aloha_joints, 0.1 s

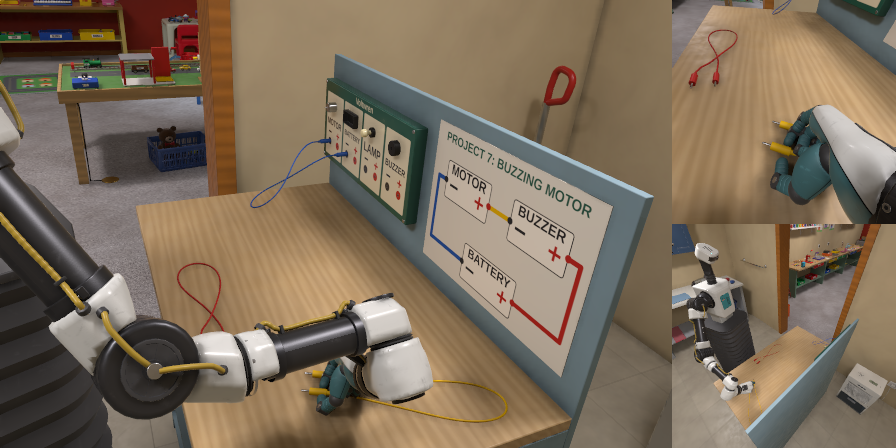R joints 16 31 67 76 -86 -47, 401 -319 820, -34 37 -87, 74 67 0, 8, tips 17 31 106, 18 64 108, 7 44 74, -10 40 66, -22 39 60. Torso joints 445. Base. Camera -46 -800 1464, 62 64 -45, 74 -67 5
[0.281, 0.540, 1.175, 1.322, -1.492, -0.823, 0.08, 0.017, 0.031, 0.106, 0.018, 0.064, 0.108, 0.007, 0.044, 0.074, -0.010, 0.040, 0.066, -0.022, 0.039, 0.060, 0.445, 0.000, 0.000, 0.000]

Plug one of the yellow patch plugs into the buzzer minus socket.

[0.287, 0.533, 1.154, 1.315, -1.489, -0.837, 0.08, 0.017, 0.031, 0.106, 0.017, 0.063, 0.108, 0.007, 0.044, 0.074, -0.010, 0.040, 0.066, -0.021, 0.039, 0.059, 0.445, 0.000, 0.000, 0.000]
